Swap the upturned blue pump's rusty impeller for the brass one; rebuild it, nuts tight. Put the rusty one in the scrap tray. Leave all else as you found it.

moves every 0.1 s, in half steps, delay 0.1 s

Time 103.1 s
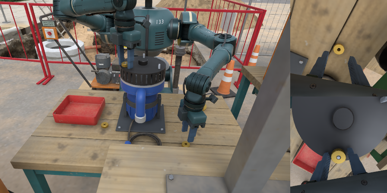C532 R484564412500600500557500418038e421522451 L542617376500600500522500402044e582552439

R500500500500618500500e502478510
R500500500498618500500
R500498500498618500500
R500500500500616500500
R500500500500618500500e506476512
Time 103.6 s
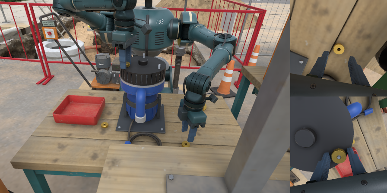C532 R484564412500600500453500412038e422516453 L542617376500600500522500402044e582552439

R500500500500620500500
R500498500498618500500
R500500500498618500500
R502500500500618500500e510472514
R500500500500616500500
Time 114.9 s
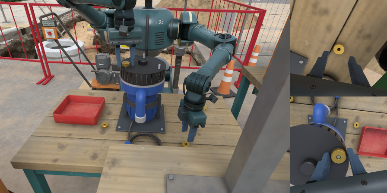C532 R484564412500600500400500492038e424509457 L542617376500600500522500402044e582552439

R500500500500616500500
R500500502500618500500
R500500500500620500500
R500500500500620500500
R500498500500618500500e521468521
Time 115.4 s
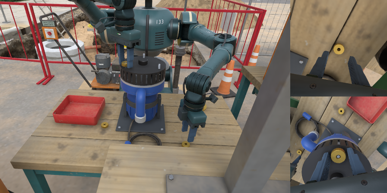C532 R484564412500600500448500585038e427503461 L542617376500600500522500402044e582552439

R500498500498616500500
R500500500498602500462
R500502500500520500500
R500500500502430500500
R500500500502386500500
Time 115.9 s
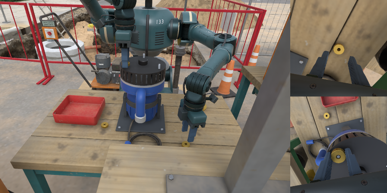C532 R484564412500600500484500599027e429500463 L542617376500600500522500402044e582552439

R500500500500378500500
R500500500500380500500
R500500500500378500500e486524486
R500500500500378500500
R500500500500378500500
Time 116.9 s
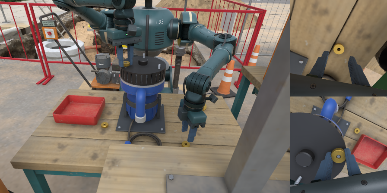C532 R484563412500600500433500426027e422514454 L542617376500600500522500402044e582552439

R500502500500378500500
R500502500500378500500
R502502500500380500500e500518490
R500502500500378502500
R500502500500380500500
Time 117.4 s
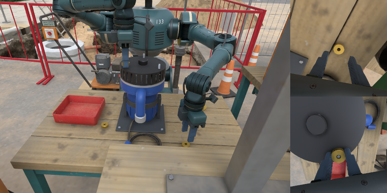C532 R484563412500600500538500407027e421520451 L542617376500600500522500402044e582552439

R500502500502380500500
R500502500500378500500e502514492
R500502500500378500500
R500502500500388502500
R500502500500430500500
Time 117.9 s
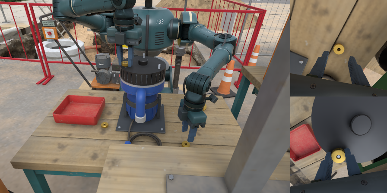C532 R484563412501600500598499482027e421524450 L542617376500600500522500402044e582552439

R500502500500474500500
hold
hold
R500502500500550500511
R500502500500600500500
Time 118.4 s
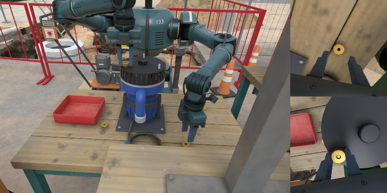C532 R483563412501600500599499490029e421525449 L542617376500600500522500402044e582552439

R500502500500620500500e502478508
R500498500500622500500
R500498500500622500500
R500500500500620500500
R500500500500620500500e504476510
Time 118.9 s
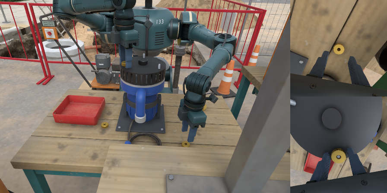C532 R483563412500600500533500406038e421520451 L542617376500600500522500402044e582552439

R502500502500620500500
R500498500498620500500
R500500500498620500500
R500500500500620500500e506474514
R500500500500622500500
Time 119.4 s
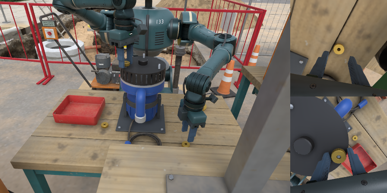C532 R484564412500600500431500428038e422514454 L542617376500600500522500402044e582552439

R500498500500622500500
R500500500500620500500
R500500500500620500500e512472514
R500500500498620500500
R500498502498620500500
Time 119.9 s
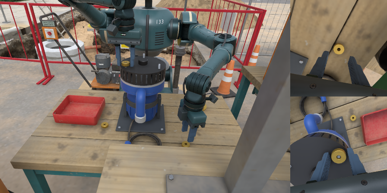C532 R484563412500600500402500521038e424509457 L542617376500600500522500402044e582552439

R500500500500622500500
R500500500500620500500
R500500500500620500500e523470521
R500498500500622500500
R500498500500604500462
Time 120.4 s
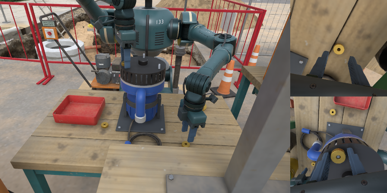C532 R484563412500600500488500599038e430500463 L542617376500600500522500402044e582552439

R500500500500522500500
R500502500500432500500
R500502500502390500500
R500502500500380500500
R500502500500380500500
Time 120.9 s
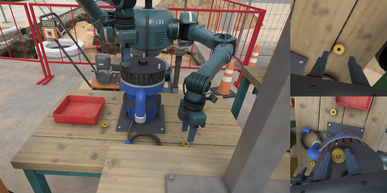C532 R484563412500600500444500583027e427503460 L542617376500600500522500402044e582552439

R500502500502380500500e486524484
R500502500502380500500
R500502500502382500500
R500502500502382500500
R500502500500384502500
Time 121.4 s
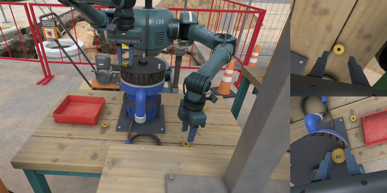C532 R484563412501600500401501488027e423510456 L542617376500600500522500402044e582552439

R500502500500380502500
R500502500502382502500e498520488
R500502500502382502500
R500502500500382500500
R500502500500382500500
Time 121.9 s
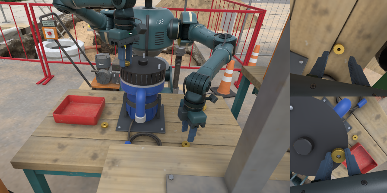C532 R484563412500600500465500406027e421516453 L542617376500600500522500402044e582552439

R500502500502380500500e498520490
R500502500502382500500
R500502500500382500500
R500502500500382500500
R500502500502382500500
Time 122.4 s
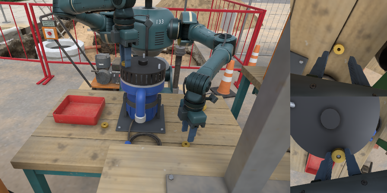C532 R484563412501600500568499426027e421522450 L542617376500600500522500402044e582552439

R500502500502382500500e502514494
R500500500500382500500
R500498500500382502500
R500496500500380500500
R500496498500382500500
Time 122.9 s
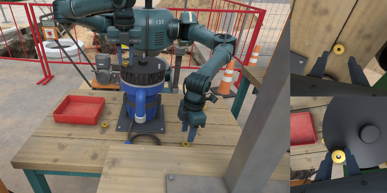C532 R483562412500600500596500527027e421527449 L542617376500600500522500402044e582552439

R500496498500392500500e502508496
R500498500500432502500
R498498500500474500500
hold
hold
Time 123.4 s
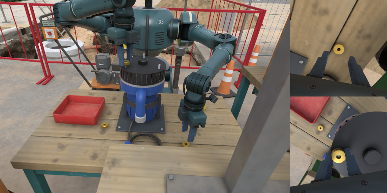C532 R483562411501600500569500572027e421528448 L542617376500600500522500402044e582552439

R500488500 L496486504500518500508
R500478500 L492466506500538502500
R500476500 L488438510500566502500
R498482498500502500500 L486418516500590500500
R490490486500514502500 L481408519500602500500
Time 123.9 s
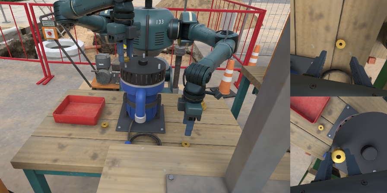C532 R483558411501600500570500572027e422526448 L540607378499600500485500401052e583549439

R479498469500530502500 L479406519500608500500
R463502449500550500500 L479408521498608500500
R452504435498564500500 L475408523498608500500
R458506445498558500500 L475410525500608500500
R469516459498546500500 L471412527500610500500
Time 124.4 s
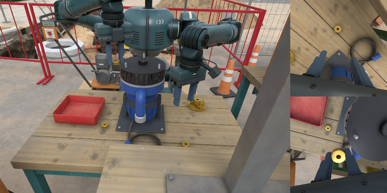C532 R474558399500600500594500535027e423526448 L534580384500600500405500469052e583536441

R473542461500554500500 L469416531500608500500
R467572455500574500500 L465420535500608500500
R463592449498590500500 L461434539500608500500
R462604447498600500500e496540490 L457444545500608500500e484460510
R461614449498606500500 L451456551500610502500e484460510
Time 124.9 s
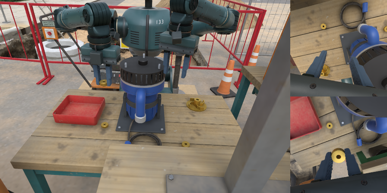C532 R465578386500600500593500464027e422535446 L524560395500600500423500564052e578526443

R467616457498606500500 L442468556498608502500e484464510
R477624469498610500500 L436480564498608502500e482474505
R488628486498610500500 L434490568500608500500e478488501
R498628496498606500500 L432494568500606500500e472488501
R500624500500600500500 L436494564500598500500e472484503
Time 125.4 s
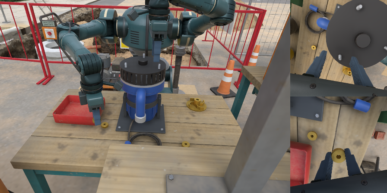C532 R460608379500600500528500404027e422547444 L509555410500600500504500600052e574521444

R500602502500584500500 L451496551500576502500e476488501
R502576500498562500500 L467498533500552502500
R502548500498534500500 L486500516500526500500
R502526500500512500500 L496500506
R500512500500502500500
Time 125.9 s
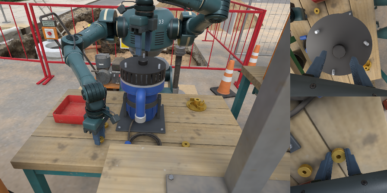C532 R460630379500600500472500404027e424558443 L500554420500600500553500585052e568518444

L500500500502500500500
hold
hold
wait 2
L500500496
hold
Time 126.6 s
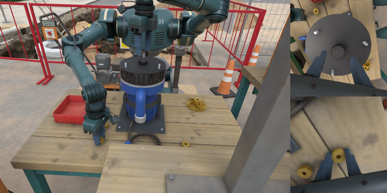C532 R460630379500600500471500404027e424559443 L500554420500600501553500585052e568518444

hold
hold
R500506500500500500517 L502514498
R500504500 L502528498
L502540500
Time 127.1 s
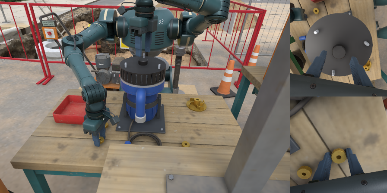C532 R460631379500600500471500404037e425559443 L500556419500600501553499585052e568519444

L500542502498500500500
L502536500
L500524498500500500460
R500490500 L500512500500500500460
R500478500 L500506500500500500460
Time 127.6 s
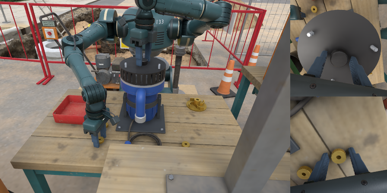C532 R460630379500600500471500404044e424559443 L500565419500600500553500585045e570523442

R500460500 L500502500500500500460
R500450500
R500458500
R500472500
R500486500
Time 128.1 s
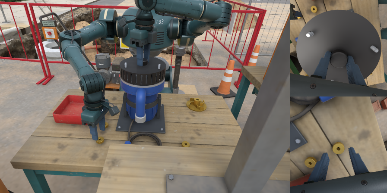C532 R460620379500600500471500404044e423554443 L500565419500600500553500585035e571523442

L500500500
L500490500
L500478500
L500458500
L500442500
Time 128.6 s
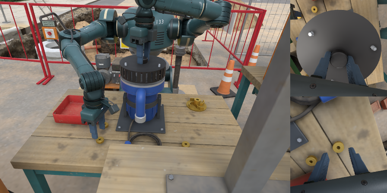C532 R460619379500600500471500404044e423553443 L500561419500600500553500585035e570522443

L500430500e489462518
L500428500e487450526
L500442500e489460522
L500462500e492478512
L500482500e496490506
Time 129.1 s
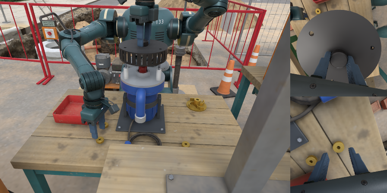C532 R460619379500600500471500404044e423553443 L500545420500600500553500585035e566512447

L500494500
hold
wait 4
L500500502
hold
hold
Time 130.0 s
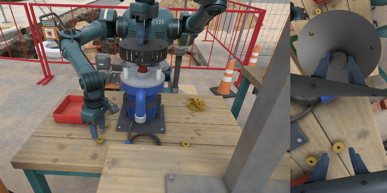C532 R460619379500600500471500404044e423553443 L500544420500600500553500585035e566512448

hold
R502484504500500500491 L504484498500502500500e502486510
R506462508 L514472496500504500500e506476516
R512428516 L546476493500508500500e534484515
R517402523 L580490486500510500500e566490518
R521384527 L607500479500512502500e585496522
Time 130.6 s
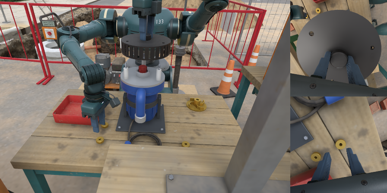C532 R461611381500600500471500404035e421549444 L504541419500600500556500583035e569509450

R521376529 L617502479500514500500e589508523
R519376529 L621504479500514500500e585518520
R519378529 L619508477500514498500e579510530
R519390529 L615524479500514498500e575514532
R517408525 L603544483500516500500e571530524
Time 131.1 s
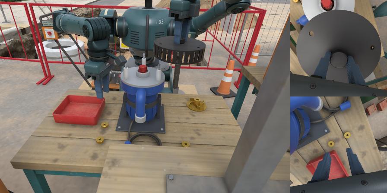C532 R467575390500600499471500404035e420530448 L538542412500600500567500574035e596511458

R513434518 L570576486500516500500e562544514
R513450518 L538602491500516498500e546550503
R525450537 L514616498500514498500e534552497
R542444561 L504622502500514500500e526550495
R560460584 L500622502500514500500e520550493
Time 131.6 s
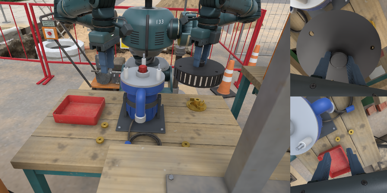C532 R473558398500600500472500404035e422522450 L552567410500600500577500564035e608524459

R567482600 L500622500500514500500e514556488
R573496608 L498620500500514500500
R573500608 L500618502500512500500
R571500604 L500616502500512500500
R565500594e526476505 L500610500500512500500
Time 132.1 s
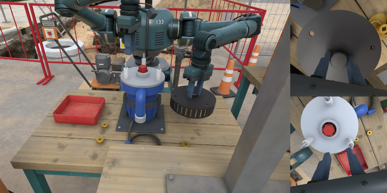C532 R489554422499600499472499404035e423517452 L552597410500600500584500554035e611536456

R548500569 L498588500500510502500
R531500545 L498562502498508502500
R515500520 L500540502
R506502506502500498500 L500524500
hold
